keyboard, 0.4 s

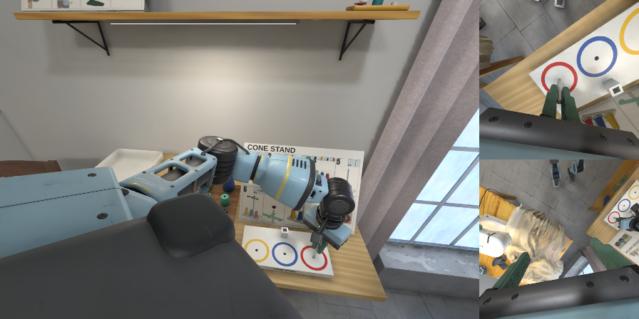R 381 139 2, 0 100 0, -61 0 80, 110. L 235 558 351, 0 100 -1, -60 0 80, 9. Base. Head 53 34. Camera 637, 0 56 83, 100 0 0

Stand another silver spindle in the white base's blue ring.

L> z27
